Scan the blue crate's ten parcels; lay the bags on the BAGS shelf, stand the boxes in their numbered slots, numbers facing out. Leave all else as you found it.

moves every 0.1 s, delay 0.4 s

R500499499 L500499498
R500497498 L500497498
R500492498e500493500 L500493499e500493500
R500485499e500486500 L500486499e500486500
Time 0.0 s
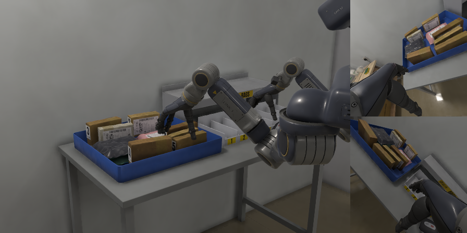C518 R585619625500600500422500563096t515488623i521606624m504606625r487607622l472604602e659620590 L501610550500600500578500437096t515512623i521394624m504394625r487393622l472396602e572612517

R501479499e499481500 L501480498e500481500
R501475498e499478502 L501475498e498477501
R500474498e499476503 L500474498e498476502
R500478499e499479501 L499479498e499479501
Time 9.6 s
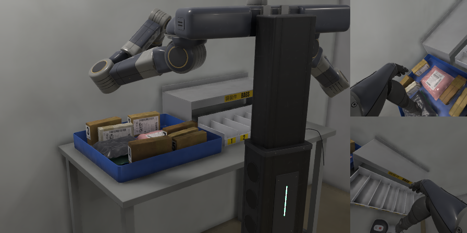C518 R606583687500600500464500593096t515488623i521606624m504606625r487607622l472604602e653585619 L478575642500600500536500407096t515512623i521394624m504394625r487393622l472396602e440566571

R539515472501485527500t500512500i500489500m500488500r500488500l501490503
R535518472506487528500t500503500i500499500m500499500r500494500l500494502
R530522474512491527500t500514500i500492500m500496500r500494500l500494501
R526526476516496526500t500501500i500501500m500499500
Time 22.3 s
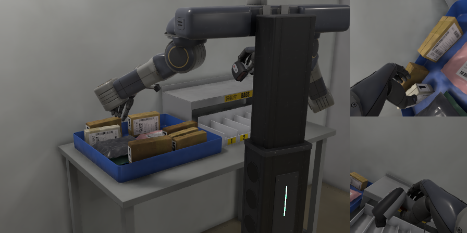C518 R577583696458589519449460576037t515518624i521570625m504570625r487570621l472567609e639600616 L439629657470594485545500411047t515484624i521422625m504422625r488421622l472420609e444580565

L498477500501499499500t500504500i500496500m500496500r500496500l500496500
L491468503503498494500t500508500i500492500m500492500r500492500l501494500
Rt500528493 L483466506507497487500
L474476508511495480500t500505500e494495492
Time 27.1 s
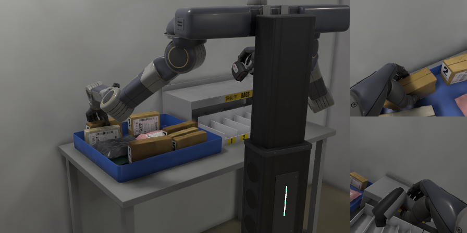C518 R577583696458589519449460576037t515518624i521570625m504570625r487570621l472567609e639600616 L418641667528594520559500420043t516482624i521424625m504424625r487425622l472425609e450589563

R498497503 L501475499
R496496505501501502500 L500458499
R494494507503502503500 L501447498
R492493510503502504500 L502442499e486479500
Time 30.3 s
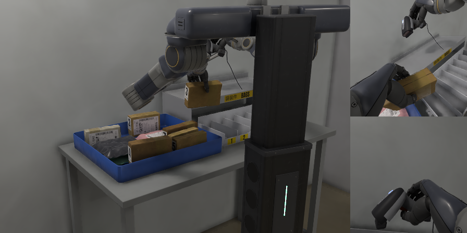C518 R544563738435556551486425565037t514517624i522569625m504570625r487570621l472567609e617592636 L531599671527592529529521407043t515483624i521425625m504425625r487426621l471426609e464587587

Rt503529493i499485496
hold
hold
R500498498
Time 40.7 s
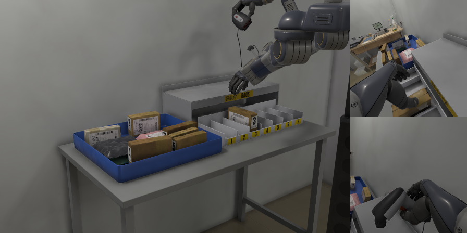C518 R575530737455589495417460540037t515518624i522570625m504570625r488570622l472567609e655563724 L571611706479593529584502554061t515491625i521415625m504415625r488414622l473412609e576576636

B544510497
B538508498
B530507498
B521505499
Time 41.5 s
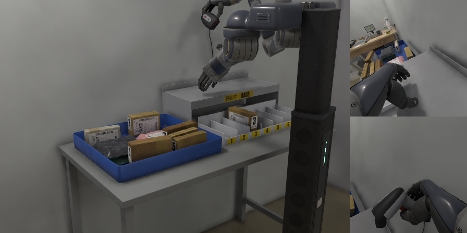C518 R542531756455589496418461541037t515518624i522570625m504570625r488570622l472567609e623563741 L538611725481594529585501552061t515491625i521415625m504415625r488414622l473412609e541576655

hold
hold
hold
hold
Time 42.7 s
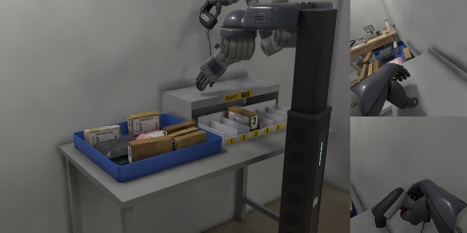C518 R539530757455589496418460542037t515518624i522570625m504570625r488570622l472567609e620563743 L536611727481594529585502552061t515491625i521415625m504415625r488414622l473412609e539576656

R484500474497487503500 L444504478489525500500t500498500i500501500m500501500e449511466
R483501472496485504500 L444504477488525500500t500495500i500503500e453506464
R483501471496484504500 L445505476488526500500t500500499i501500500e458505461
R484502471496484504500 L447505475488526501500t500501500i500499500e463504458
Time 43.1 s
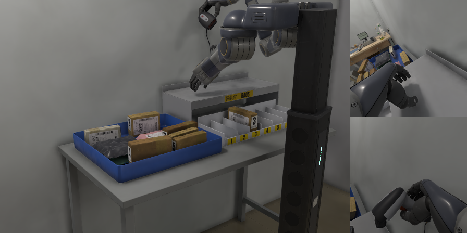C518 R537531754454588492416460537037t515518624i522570625m504570625r488570622l472567609e618564743 L525612723485596525592505538055t515489625i521419625m504419625r488419622l473416609e528580651

R483502470496484504500 L448505473488526501500i500499500e467502457
R482501470496485504500 L449505472488525500500t500501500e471500457
R482501471496485504500 L450506470489525500500e476499458
R482501471496484504500 L451506469489525501500e480497458
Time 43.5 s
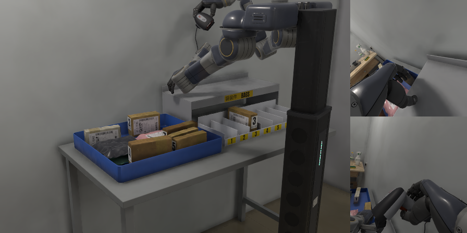C518 R529531742453585476412457520037t515518624i522570625m504570625r488570622l472567609e612568741 L501614714492599512600508499051t515485625i521420625m504419625r488419622l473416609e507584634

R482501471496484504500 L452506467490522502500e484497460
R482502470496485504500 L454506466493519502500e488498461
R482502471496485504500 L456507464495516503500e493501461
R482501471496485504500 L456508462496514504500e496501463
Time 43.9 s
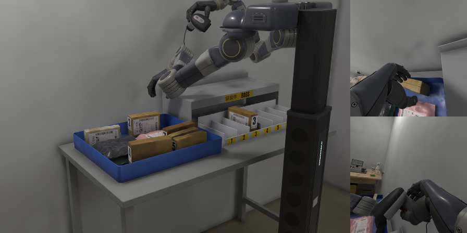C518 R523532731455581462412453504037t515518624i522570625m504570625r488570622l472567609e604571738 L481617703494600499593505465053t515487625i521419625m504419625r488419622l473416609e495584615

R482501471496485504500 L457509461496513505500e498500464
R482502471496484504500m501491497 L459508460496513505500e500499466
R482502471496484504500 L460508459497513504500e501499467
R482502471497485504500 L461509457497512504500e502498469
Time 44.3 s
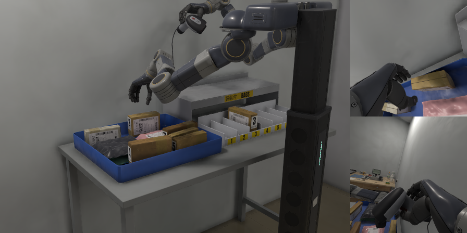C518 R513533716462575446417446484037t515518624i522570625m504570625r488570622l472567609e594573735 L457620686488599488576501434053t515487624i521419625m504419625r488419622l473416609e489584597

R484501474497487504500 L462509456496512505500e503496472
R487500478497489503500 L465509457496512505500e503495476
R492500485498492502500 L473507465497510503500
R496500490499495502500 L482504475498507502500
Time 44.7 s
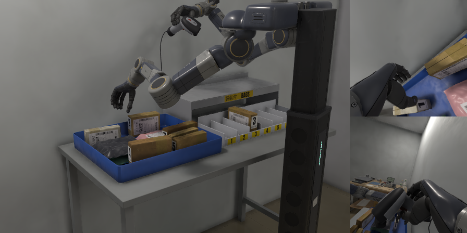C518 R505534703473569433426440469037t515517624i522569625m504570625r488570622l472567609e584574730 L438624669479597486561501421053t515487624i521419625m504419625r488419622l473416609e489583581

R500499496499497501500 L491501488499504502500
hold
R502499501 L502499500
hold
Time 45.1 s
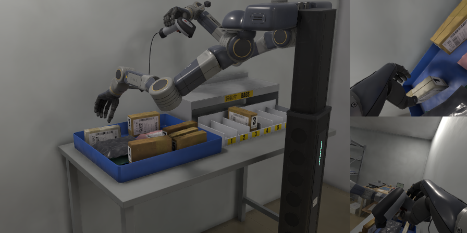C518 R499535693482565427435436459037t515517624i522569625m504570625r488570622l472567609e576572725 L422628651471595485547500411053t515487624i521419625m504419625r488419622l473416609e491582570

hold
hold
R503500500 L502499501
R504500501 L503499502
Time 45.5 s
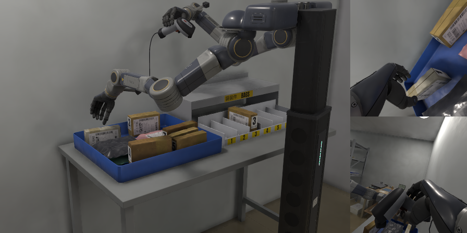C518 R498535692483565425437435458037t515517624i522569625m504570625r488570622l472567609e575572724 L419629648469594485543500410053t515487624i521419625m504420625r488419622l473416609e491582569

hold
R502499501
hold
hold
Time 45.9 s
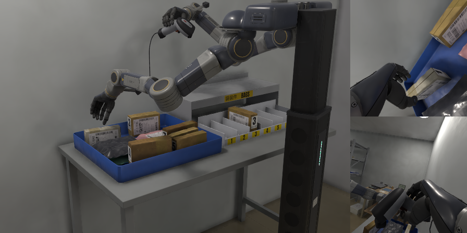C518 R498535692483565426437435458037t515517624i522569625m504570625r488570622l472567609e575572724 L419629648469594485543500410053t515487624i521419625m504420625r488419622l473416609e491582569

hold
hold
hold
hold
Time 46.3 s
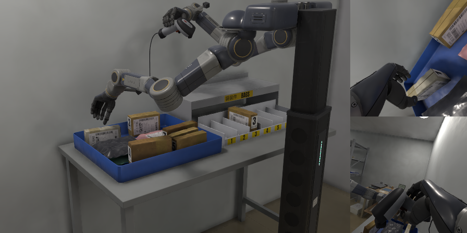C518 R499535693483565426437435458037t515517624i522569625m504570625r488570622l472567609e575572724 L420629649469594485543500410053t515487624i521419625m504420625r488419622l473416609e491582569

hold
hold
hold
hold
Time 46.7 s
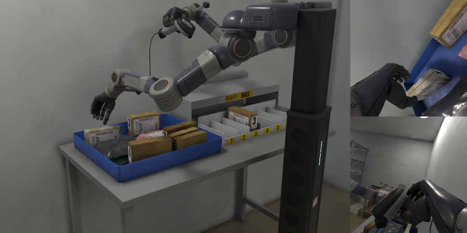C518 R499535692483565426437435458037t515517624i522569625m504570625r488570622l472567609e575572724 L420629648469594485543500410053t515487624i521419625m504420625r488419622l473416609e491582569

hold
hold
hold
hold
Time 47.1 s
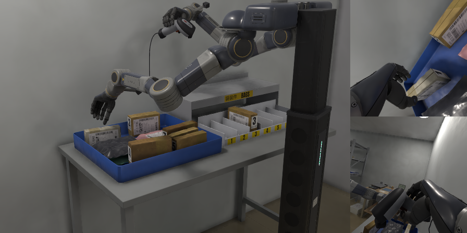C518 R499535692483565426437435458037t515517624i522569625m504570625r488570622l472567609e575572724 L420629648469594485543500410053t515487624i521419625m504420625r488419622l473416609e491582569

hold
hold
hold
hold
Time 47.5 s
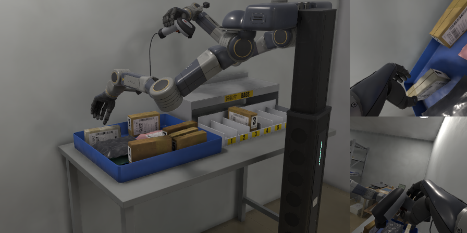C518 R499535692483565426437435458037t515517624i522569625m504570625r488570622l472567609e575572724 L420629648469594485543500410053t515487624i521419625m504420625r488419622l473416609e491582569

hold
hold
hold
hold
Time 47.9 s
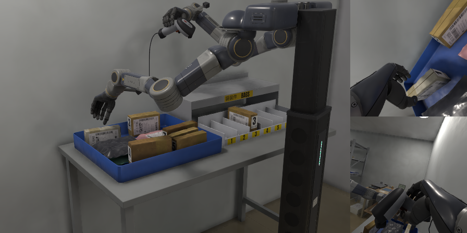C518 R499535692483565426437435458037t515517624i522569625m504570625r488570622l472567609e575572724 L420629648469594485543500410053t515487624i521419625m504420625r488419622l473416609e491582569

hold
hold
hold
L502504499
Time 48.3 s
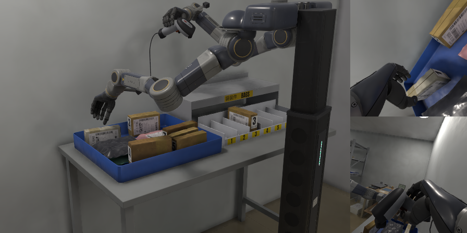C518 R499535692483565426437435458037t515517624i522569625m504570625r488570622l472567609e575572724 L420629648469594485543500410053t515487624i521419625m504420625r488419622l473416609e491582569

L502510499
L501517500
L501521501
Rt503529493i498485496r500495499 L502521500
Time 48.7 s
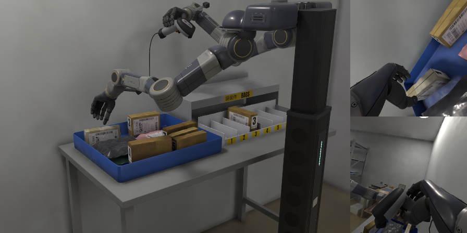C518 R499535692483565426437435458037t515517624i522569625m504570625r488570622l472567609e575572724 L420629648469594485543500410053t515487624i521419625m504420625r488419622l473416609e491582569

L502518500
L502514500
L502509500
L502504500
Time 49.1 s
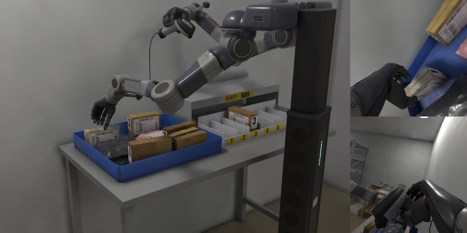C518 R499535692483565426437435458037t515517624i522569625m504570625r488570622l472567609e575572724 L420636648469594485544500410053t515487624i521419625m504420625r488419622l473416609e493585570

Le497496501
L501499499
Lt500496500i500504500m500504500r500505500l500503500
Lt500495500i500505500m500505500l500504500
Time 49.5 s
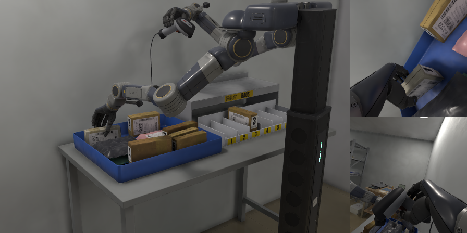C518 R499535692483565426437435458037t516518624i520570625m504570625r488569622l472567609e575572724 L420643648469594485543500410053t515487624i521419625m504420625r488419622l473416609e494588571

Lt500495500i500505500m500505500r500505499
Rt500528493i500484495 Lt500496500i500505500m500505500r500506499l499504500
Lt500496500i500505500m500505500r500505500
Lt500496500i500505500m500505500r500505500l500504500
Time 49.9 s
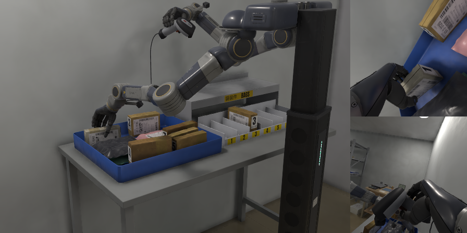C518 R499535692483565426437435458037t517518624i520570625m504570625r488569622l472567609e575572724 L420643648469594485543500410052t515487624i521420625m504420625r488420622l473417609e494587571

Lt500496500i500505500m500505500r500505500l500504500
Lt500496500i500505500m500505500r500505500l500504500
Lt500500499i500501500m500501500r500505500l500505500
Lt500493499i500502499m500501499r500501500l500508500
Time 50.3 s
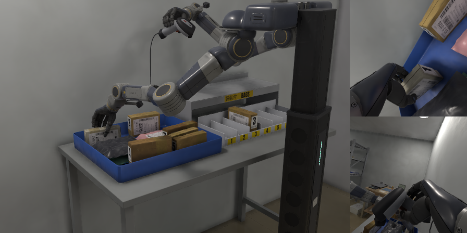C518 R499535692483565426437435458037t516518624i520570625m504570625r488569622l472567609e575572724 L420643648469594485543500410040t515482624i521426625m504426625r488427621l473422609e494587571

Lt501486497i500505499m500502499r500501500l500506500
Lt501481496i500508498m500504498r500502499
Lt501483496
Li499510497m500506498l500502500
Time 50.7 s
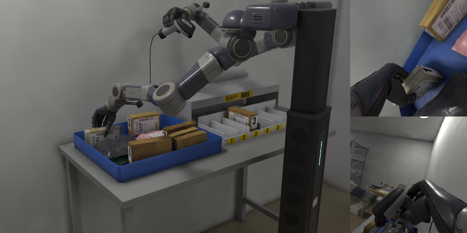C518 R499535692483565426437435458037t516517624i521570625m504570625r488569622l472567609e575572724 L420643648469594485543500410034t515480625i521431626m504431626r488432622l472427609e494587571

Li499510498
Lt500484496
Rt499529493
L501497500
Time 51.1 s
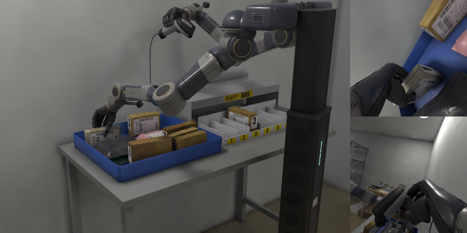C518 R499535692483565426437435458037t516517624i521570625m504570625r488569622l472567609e575572724 L420643648469594485543500410031t516477624i521431625m504431625r487432622l472433609e494587571

R500499499 L502487500
R497500497501501500500 L502474500
R494501495502502500500 L505459501500500500500
R491501493503502500500 L510449502500501500500
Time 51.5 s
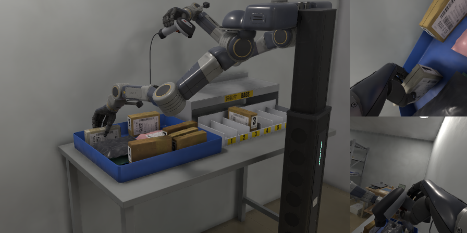C518 R499535692483565426437435458037t516517624i521569625m504570625r488569622l472567609e575572724 L420643648469594485543500410031t516477624i521431625m504431625r487432621l473435609e494587571

R486502491504503500500 L520451503500506500500e493483490
R483503490504504501500 L530458506500512500500e496486488
R481504489504505501500 L541466508500516500500e499490487
R479504489504505500500 L550471510500519500500t499484496
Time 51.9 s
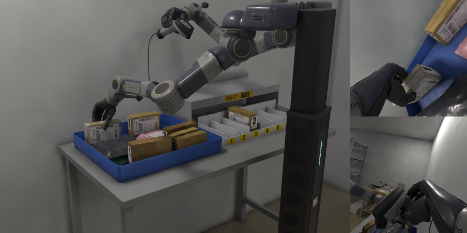C518 R497536692482565426436435458037t514517624i521569625m504570625r487570622l472567609e574572724 L420636648469594485543500410031t516477624i521431625m504432625r487432621l473435609e492584569

R479504489505505500500t502529493i500485496m500492497r500495499 L555474511499521499500
R480504488505505501500 L555475511500521499500
R480504488504504501500 L556476512500521500500
R480504489504504500500 L557476512500521500500e496491499
